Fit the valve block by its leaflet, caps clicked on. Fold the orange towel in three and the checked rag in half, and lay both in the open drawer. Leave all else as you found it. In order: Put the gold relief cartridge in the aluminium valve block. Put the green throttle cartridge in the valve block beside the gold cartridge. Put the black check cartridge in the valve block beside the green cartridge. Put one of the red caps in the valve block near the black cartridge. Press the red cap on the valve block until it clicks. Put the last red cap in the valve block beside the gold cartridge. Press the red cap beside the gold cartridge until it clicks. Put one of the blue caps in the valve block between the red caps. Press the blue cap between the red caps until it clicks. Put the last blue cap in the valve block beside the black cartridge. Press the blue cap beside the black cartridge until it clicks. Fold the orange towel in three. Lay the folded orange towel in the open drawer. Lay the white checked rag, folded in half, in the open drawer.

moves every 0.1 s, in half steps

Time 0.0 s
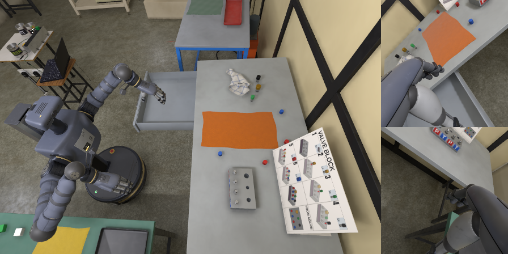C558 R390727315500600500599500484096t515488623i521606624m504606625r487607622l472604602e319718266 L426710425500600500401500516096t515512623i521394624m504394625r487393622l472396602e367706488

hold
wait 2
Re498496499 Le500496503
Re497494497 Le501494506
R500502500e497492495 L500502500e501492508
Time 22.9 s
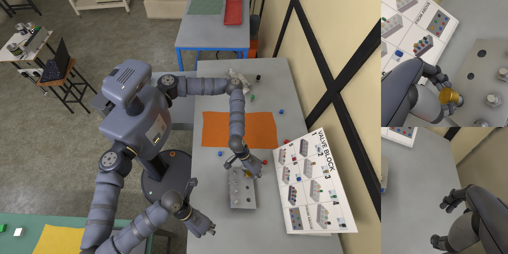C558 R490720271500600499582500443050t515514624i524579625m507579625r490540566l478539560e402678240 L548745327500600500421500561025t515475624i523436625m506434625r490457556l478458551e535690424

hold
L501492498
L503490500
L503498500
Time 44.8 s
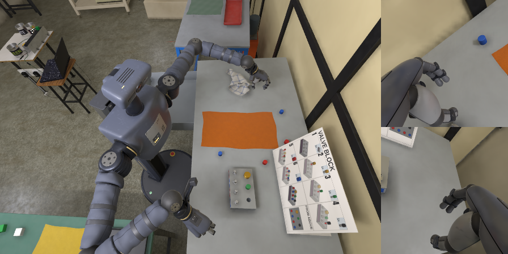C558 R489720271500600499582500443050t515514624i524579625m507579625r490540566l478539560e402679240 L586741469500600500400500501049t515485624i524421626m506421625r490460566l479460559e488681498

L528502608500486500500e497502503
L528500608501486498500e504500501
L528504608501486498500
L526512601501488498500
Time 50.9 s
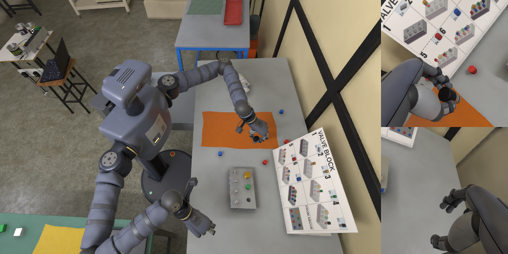C558 R490720271500600499582500443050t515514624i524579625m507579625r490540566l478539560e402679240 L562733367500600500410500543020t516473625i524438626m507437625r490457556l478458551e526689461

L474498390500514500500e538500410
L474500390500514500500e532502405
L474500390498514499500e525504407
L475498392498514499500e519502404
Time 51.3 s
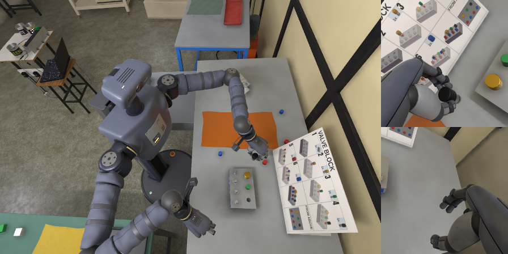C558 R490720271500600499582500443050t515514624i524579625m507579625r490540566l478539560e402678240 L557733343500600500415500553020t516473625i524438626m507437625r490457556l478458551e534689440

L474498393500512500500e513500402
L472498392500512500500
L474498390498514499500
L474498390498514499500
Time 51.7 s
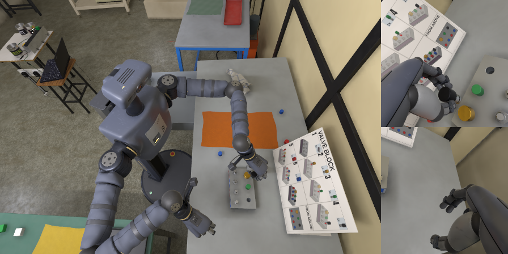C558 R490720271500600499582500443050t515514624i524579625m507579625r490540566l478539560e402679240 L551733319500600500421500561020t516473625i524438626m507437625r490457556l478458551e535690418

L474502393498514499500
L476510400498512499500e481502409
L479520413500510500500e478504423
L485538446e484512450
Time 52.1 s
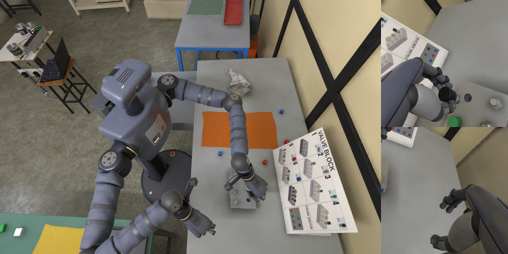C558 R490720271500600499582500443050t515514624i524579625m507579625r490540566l478539560e402678240 L546736299500600500426500567020t516473625i524438626m507437625r490457556l478458551e531691398

L494552479498502499500
L501536498t500487497m499505498
hold
L500500503
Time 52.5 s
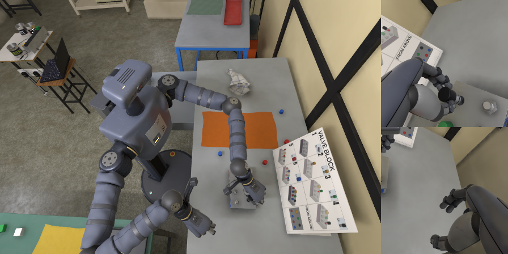C558 R490720271500600499582500443050t515514624i524579625m507579625r490540566l478539560e402679240 L546742298500600500426501568020t515473625i524438626m506437625r490457556l478458551e530694396

hold
hold
hold
L499504502
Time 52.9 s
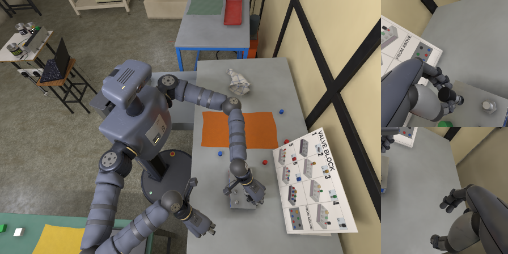C558 R490720271500600499582500443050t515514624i524579625m507579625r490540566l478539560e402679240 L546743298501600500426501568020t515473625i524438626m506437625r490457556l478458551e530694396

L497508500
L497514500
L498516499
L500510500
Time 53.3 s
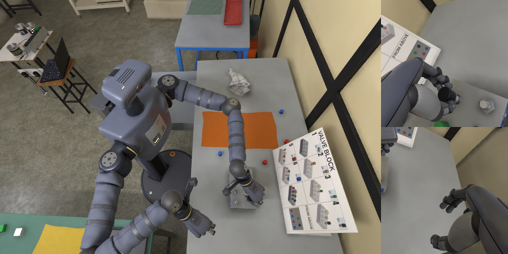C558 R489720271500600499582500443050t515514624i524579625m507579625r490540566l478539560e402679240 L545745297501600500426501568020t515473625i524438626m506437625r490457556l478458551e530696396

hold
hold
Lt502484496i498509497m500506498r500500501l500500501
L500506503t503474491i498514495m500511496
L500516503t504466486i497518493m499515493
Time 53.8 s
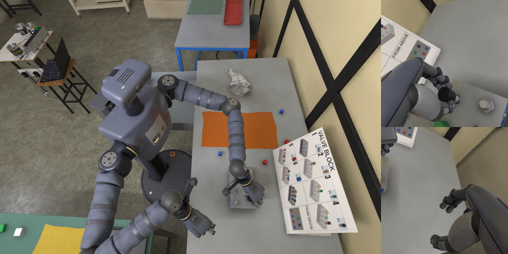C558 R489720271500600499582500443050t515514624i524579625m507579625r490540566l478539560e402679240 L545746298501600499426501568019t515472624i524439626m506437625r490457557l478458551e530696396

L502528501
L502536501t504466486i496519493m499516493r500500499
L502544504i496520492
L502550504
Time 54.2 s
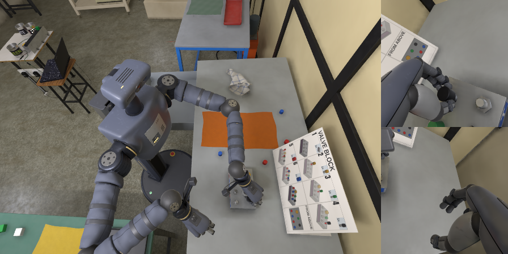C558 R489720271500600499582499443050t515514624i524579625m507579625r490540566l478539560e402679240 L545750297501600499426502568018t515471624i523439626m505438625r490457556l478458551e529698396

L503548505
L503536505
hold
hold
hold
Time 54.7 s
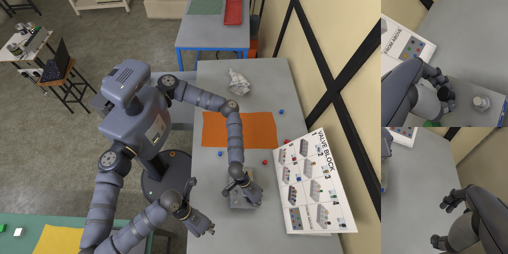C558 R489720271500600499582499443050t515514624i524579625m507579625r490540566l478539560e402679240 L545752298501600499427502568018t515471624i523439626m505438625r490457556l478458551e529700396

L503512500
L504502498t503474491i499515495m501512495
L504500498t501491498i500505499m500504499
Lt500501500i500499500m500499500
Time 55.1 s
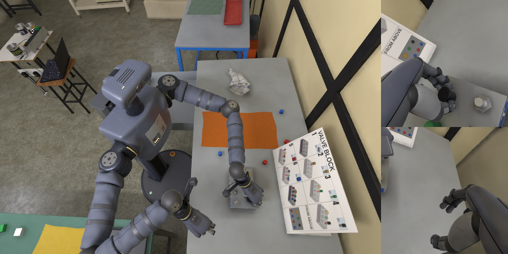C558 R490720271500600499582500443050t515514624i524579625m507579625r490540566l478539560e402679240 L546752297500600500426501568020t516473625i524439626m505438625r490457556l478458551e529700396

Lt499501500i499497500m499498500
Lt500502500i499496500m500496500
Lt500503500i499495500m500495500
L500500500t500505499i500492499m501494500r500500503l501502503
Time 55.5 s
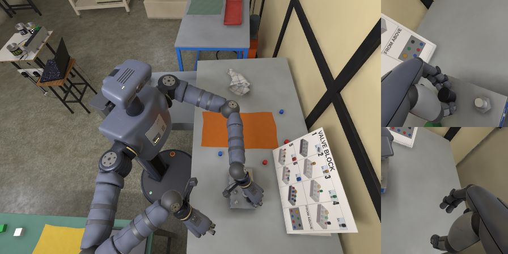C558 R490720271500600499582500443050t515514624i524579625m507579625r490540566l478539560e402679240 L546752297501600500426501568028t515476625i523434626m505433625r490457556l478458551e529700396

Lm501495500r500501504l500501503
Lt500501500i501496500r500502507l500501504
Lm501498500
L500492500t500503500i500495500m501495500r500500503
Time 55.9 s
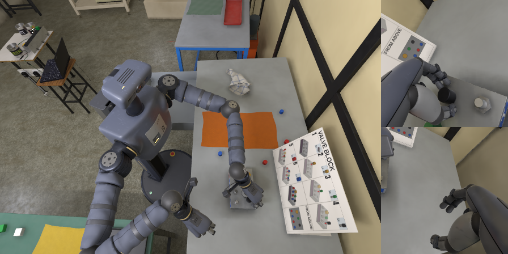C558 R490720271500600499582500443050t515514624i524579625m507579625r490540566l478539560e402679240 L546752297501600500426501568035t515479624i524428626m506429625r490459563l478460556e529700396

L500458503i500496500r500500502l500500502e506474505
L504426511t500503500r500500502e512454510
L519434539t500502500i500498500m500497500
L538464567502498501500m500498500r500501502l501501502
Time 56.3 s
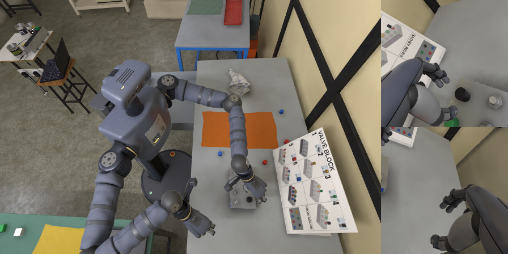C558 R489720271500600500582500443050t515514624i524579625m507579625r490540566l478539560e402679240 L547741301501600500426501568043t515482624i523424626m507424625r490459565l478460557e531693399

L549488582500496503500l501501502
L554500586500496500500
L552506584500496500500e511500581
L551504583e506496580
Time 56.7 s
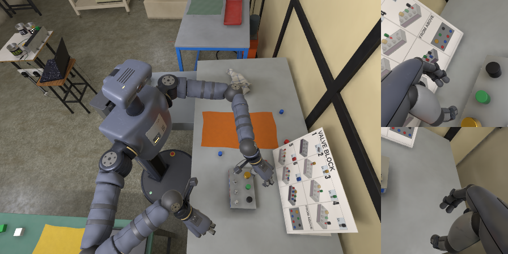C558 R490720271500600500582500443050t515514624i524579625m507579625r490540566l478539560e402679240 L560740321500600499424501565045t515483624i523423625m507423625r490460566l479461559e535693416

L551504583500498500500e502498579
L551506586500496500500e499498574
L551510586
L551516580502498501500
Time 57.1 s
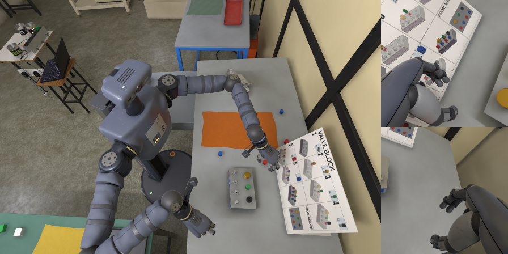C558 R490720271500600499582500443050t515514624i524579625m507579625r490540566l478539560e402679240 L571742339500600500423500564045t515483624i523423625m507423625r490460566l479461559e535693433

L541534567502498501500
L532546549
L517534527
L506512508
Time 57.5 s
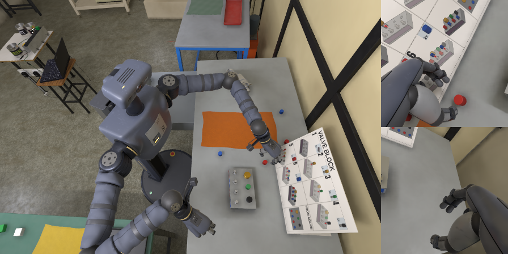C558 R490720271500600499582500443050t515514624i524579625m507579625r490540566l478539560e402679240 L576749348500600500423500563045t515483624i523423625m507423625r490460566l479461559e533696441

hold
hold
L499522502
L500544503t500496500i500504500m500504500
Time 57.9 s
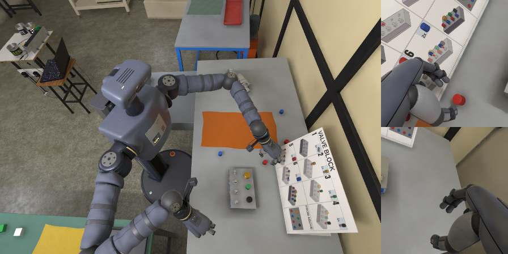C558 R489720271500600499582500443050t515514624i524579625m507579625r490540566l478539560e402679240 L576752348500600500423500563045t515483624i523423625m507423625r490460566l479461559e533697441

L502550501t500495500i500505500m500505500
L502544501i500505500m500505500
L500540500t500497500i500502500m500501500r500500499
L499536502t500493499i500503499m500503499r500500498l500500498e498510496
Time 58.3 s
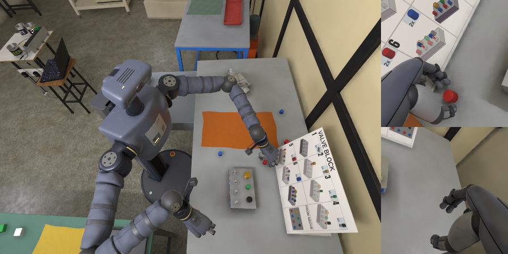C558 R490720271500600499582500443050t515514624i524579625m507579625r490540566l478539560e402679240 L577761349500600500422500563035t515478624i523429625m506428625r490460566l479461559e532702440

L497522500t500499500i500501500m500501500r500499500l500501500
Lt500501500r500500501l500500501
Li500499501
Lt500497500i500504500m500503500
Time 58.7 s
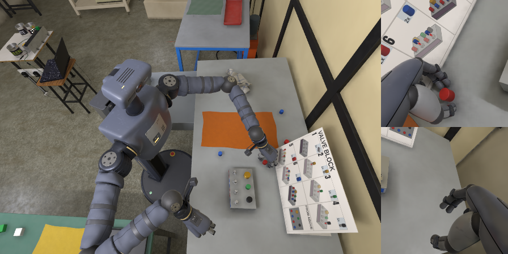C558 R490720271500600499582500443050t515514624i524579625m507579625r490540566l478539560e402678240 L576763349500600500422500563033t515477624i523429626m506429625r490460566l478461560e532702440

Li500505500m500505500
Li500506499
Lt500497500i500505500m500505500
Lt500497500i500505500m500505500
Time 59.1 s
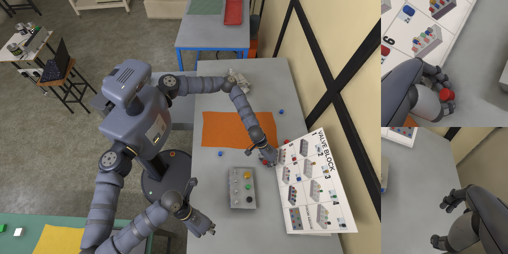C558 R490720271500600499582500443050t515514624i524579625m507579625r490540566l478539560e402678240 L576763349500600500422500563022t515472624i523436625m506435625r490460566l478461560e532702440

Lt500497500i500504500m500505500
Lt500497500i500505500m500505500
Lt500501500i500505500m499500500
Li500505500m500499500
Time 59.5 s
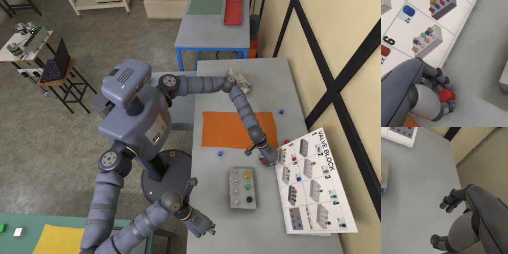C558 R490720271500600499582500443050t515514624i524579625m507579625r490540566l478539560e402678240 L576763349500600500422500563018t515472624i524441626m506438625r490460566l478461560e532702440

Lt500498500i500501500m500502500
Lt501492498i500501499m500504499r500500498l501500499
Lt501491498r500500497l501500497
Lt500493499
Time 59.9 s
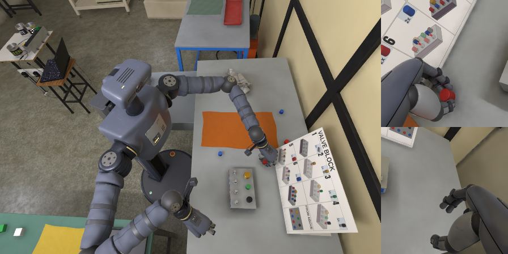C558 R490720271500600499582500443050t515514624i524579625m507579625r490540566l478539560e402678240 L576763349500600500422500563016t515470624i524441625m506439626r490460564l479461558e532702440

Li499503499m500504499r500500497l500500497
Lt500493498i499504499m500504498r500500497l500500498
Lt500492498r500500497l500500498
Lt501491498i499505499m500506498r500500497l501499498
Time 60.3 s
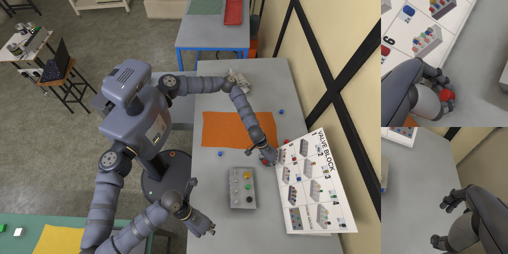C558 R490720271500600499582500443050t515514624i524579625m507579625r490540566l478539560e402678240 L576763349500600500422500563015t515470624i524442625m506439625r491460561l479460555e532702440

L500494500r500500497l501499498
L500458500t501490497l500499498
L500418500r499499498l500500498
L495400496t500489497l500500498
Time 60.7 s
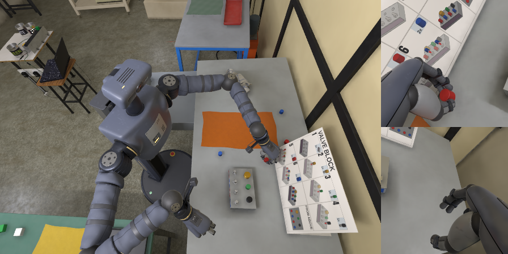C558 R490720271500600499582500443050t515514624i524579625m507579625r490540566l478539560e402678240 L577754348500600500422500563015t516470624i524442626m507439626r490460558l479459553e532699441

L486406489i499505498r500499498l500499498e507458501
L464434468500502500500r500499499e508470484
L442464447500504500500t501489497m499506497r500499499e508486468
L430486434500504500500t501488497r500498499e508494455
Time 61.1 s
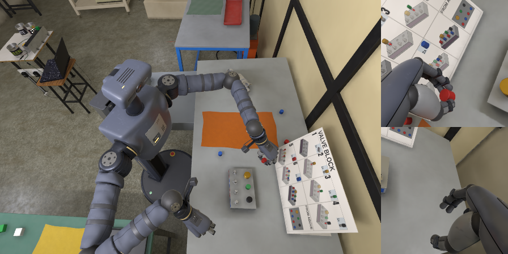C558 R490720271500600499582500443050t515514624i524579625m507579625r490540566l478539560e402679240 L567739340500600500424501565014t515470624i523442625m506440625r490459557l478458551e534693438

L427496432500504500500
L424502432502504501500
L425504433500504500500r499499500
L425504433500504500500
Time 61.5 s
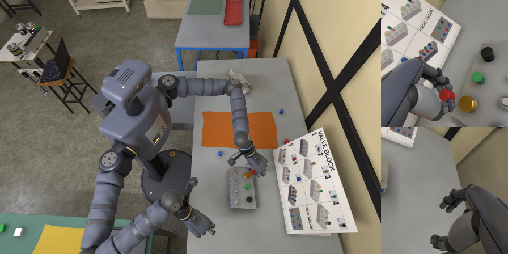C558 R490720271500600499582500443050t515514624i524579625m507579625r490540566l478539560e402679240 L551740326500600500425500567014t515470624i523442625m506440625r490457556l478458551e535693425

L425502433500504500500e498502433
L425502433500504500500e495500431
L428504436500504500500e492500431
L441516446500504500500
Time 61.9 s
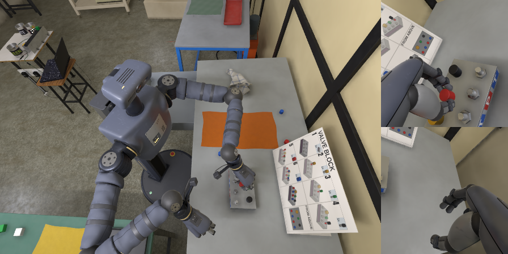C558 R489720271500600499582500443050t515514624i524579625m507579625r490540566l478539560e402679240 L535741312500600500428500569014t515470624i523442625m506440625r490457556l478458551e534694410

L458524460
L477520481
L492506494
hold
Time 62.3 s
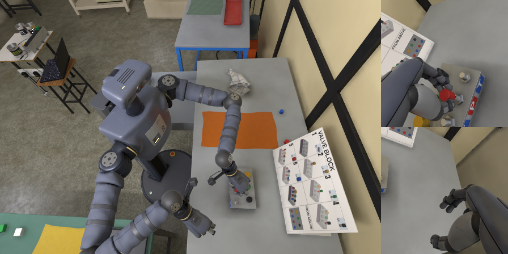C558 R490720271500600499582500443050t515514624i524579625m507579625r490540566l478539560e402679240 L531744307500600500428500569014t515470624i523442625m506440625r490457556l478458551e532696404

hold
L500504500
L498510499
L498516499
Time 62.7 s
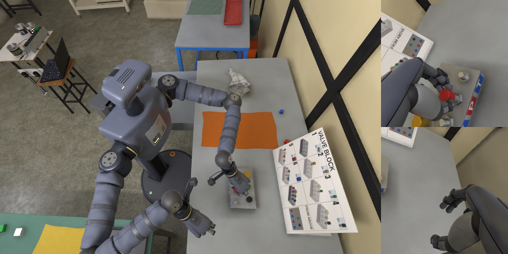C558 R490720271500600499582500443050t515514624i524579625m507579625r490540566l478539560e402679240 L531745307500600500428500569014t515470624i523442625m506440625r490457556l478458551e532697404

L500518500
L499520502
L499520502
L500512500
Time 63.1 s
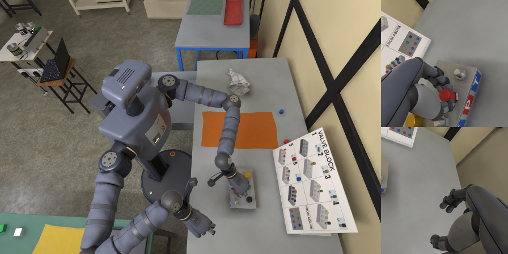C558 R490720271500600499582500443050t515514624i524579625m507579625r490540566l478539560e402679240 L531749307500600500428500569014t515470624i523442625m506440625r490457556l478458551e532699404

hold
hold
Lt500491498i499504499m500505499
Lt500497499i500501499m500502499
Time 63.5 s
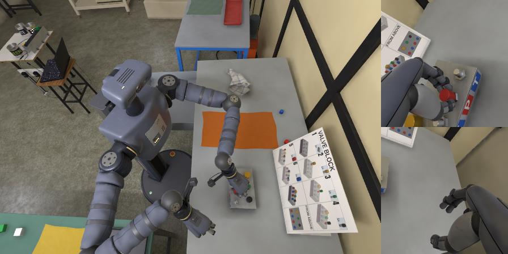C558 R490720271500600499582500443050t515514624i524579625m507579625r490540566l478539560e402679240 L531749307500600500428500569015t515470624i523442625m506439626r490457556l478458551e532699404

Lt500501500i500499500m500499500
Lt500502500i500498500m500498500
Lt500503500i500497500m500497500
Lt500504500i500496500m500496500
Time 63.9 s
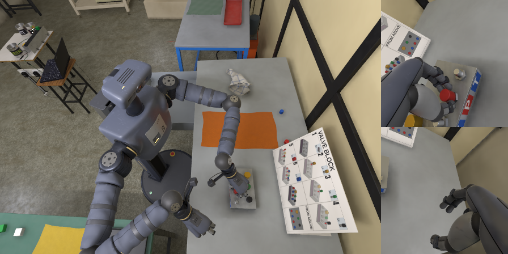C558 R490720271500600499582500443050t515514624i524579625m507579625r490540566l478539560e402679240 L531749307500600500428500569020t515473624i523439625m506437626r490457556l478458551e532699404

Lt500505500i500491500m500493500r500502503l500500503
Lt500502500r500501503l500501503
Lr500502507l501502506
Lr500500504l500501504
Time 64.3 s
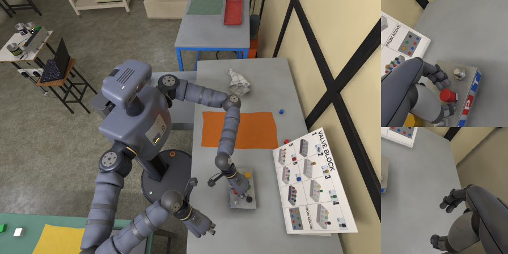C558 R490720271500600499582500443050t515514624i524579625m507579625r490540566l478539560e402679240 L531749307500600500428500569030t515476624i523431625m506431626r490459561l478460556e532699404

L500496500t500498500i500501500m500501499r500501506l501501505
L500480500t500493499i500503500m500504499r500501503
L500466500t500497500i500502500m500502500r500501503
L500474500t500494499i500503499m500503499r500500501
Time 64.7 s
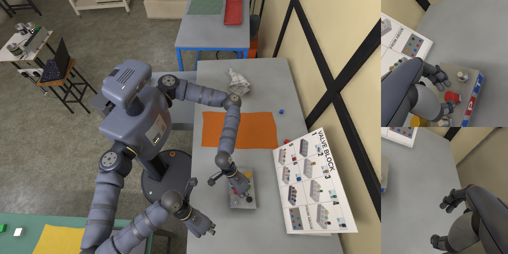C558 R490720271500600499582500443050t515514624i524579625m507579625r490540566l478539560e402679240 L531745307500600500428500569024t515472624i523433625m506433625r490460566l479461559e532698404

Lt500502500i501500500m501500500
Li500499500
L502500501t500499501i500502501m500503501
Li500504500m500504500
Lt500496500i500505500m500505500
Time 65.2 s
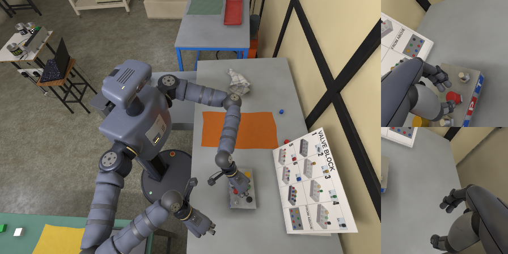C558 R490720271500600499582500443050t515514624i524579625m507579625r490540566l478539560e402679240 L531745307500600500428500569020t515471625i524435626m506436625r490460566l479461559e532697404

Lt500495500i500506500m500505500
Lt500495500i500505500m500505500
Li500505500m500505500
Lt500495500i500504500
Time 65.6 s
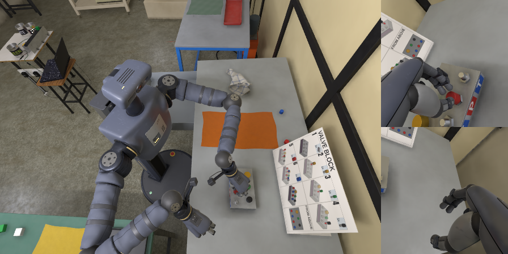C558 R490720271500600499582500443050t515514624i524579625m507579625r490540566l478539560e402679240 L531745307500600500428500569009t515466625i524442626m506442625r490460566l479461559e532697404

Lt500496498i499503499m500502499
Lt500498500i500501500m500501500
hold
hold
L500504500
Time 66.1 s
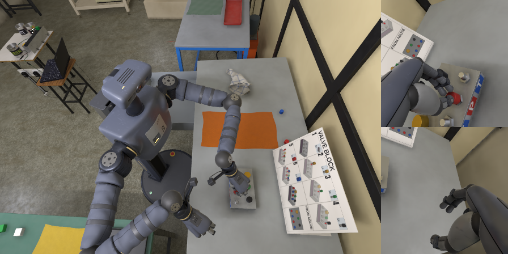C558 R490720271500600499582500443050t515514624i524579625m507579625r490540566l478539560e402679240 L531745307500600500428500569004t515463625i524444626m506444625r490460566l479461559e532697404

L500508500
L499516502
L500526503
L502534504t500499500
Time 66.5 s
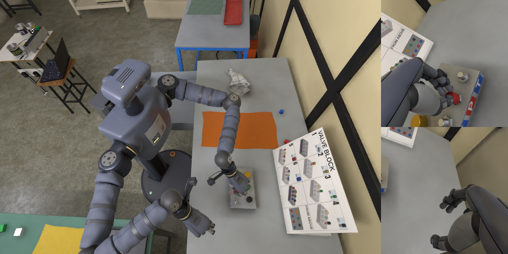C558 R489720271500600499582499443050t515514624i524579625m507579625r490540566l478539560e402679240 L531745307501600499428501569003t515462624i524444626m506444625r490460566l479461559e532698404

L503542505e499510504
L503544505e499510504
L505544504e497516503
hold
hold
